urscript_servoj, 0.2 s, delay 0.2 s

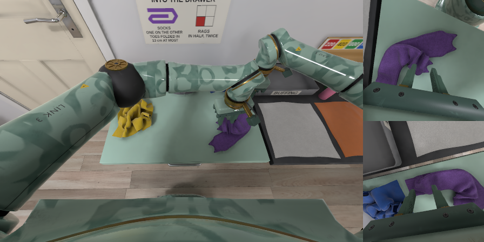R joints 81 44 -78 88 -138 106 -82, 552 -270 822, 0 -1 -100, -100 -1 0, 42. L joints 88 -17 -96 65 -128 95 -116, 430 -171 813, -1 -6 -100, -16 99 -5, 36. Torso joints 253. Base. Head 0 60. Camera 169 0 1270, 50 0 -87, 0 -100 0
servoj([1.4113, 0.7764, -1.3557, 1.5329, -2.4145, 1.8532, -1.4316]) # right
rq_move(159) # right
servoj([1.5401, -0.3016, -1.6782, 1.1350, -2.2395, 1.6638, -2.0266]) # left
rq_move(171) # left
set_torso([0.253])
set_base([0.000, 0.000, 0.0000])
set_head([-0.0013, 1.0518])

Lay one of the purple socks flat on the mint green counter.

servoj([1.5597, -0.2900, -1.6671, 1.1600, -2.2328, 1.6818, -2.0035]) # left
set_base([0.000, 0.000, -0.0002])
set_head([-0.0013, 1.0532])
